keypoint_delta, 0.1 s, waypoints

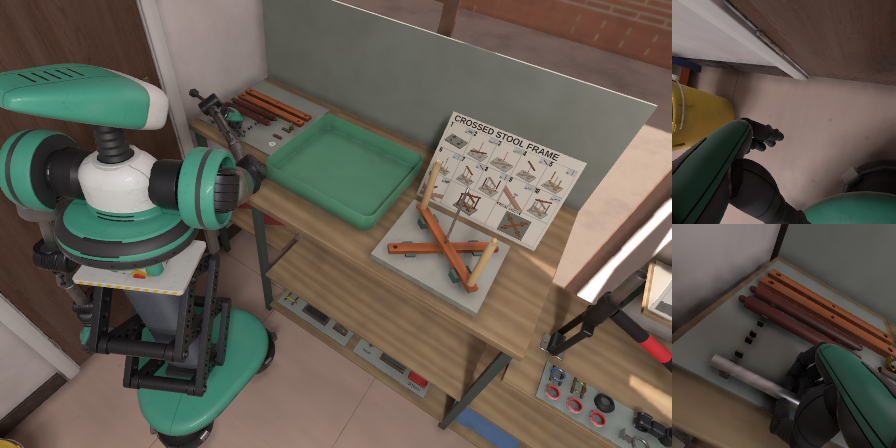R -373 974 1335, -17 98 12, 57 0 82, 1, tips 18 34 106, 19 57 108, 6 44 67, -9 40 60, -21 39 54. L -800 1508 692, 47 88 1, 83 -45 32, 96, tips 15 12 123, 21 -106 124, 4 -106 125, -13 -107 122, -28 -104 102. Base. Camera 1829, 4 75 66, 100 -6 0

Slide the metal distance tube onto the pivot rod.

R503461501502499504497499497t501507497i501492496m500500497r500500497l500501498 L500500501500500499500500500 B500500500
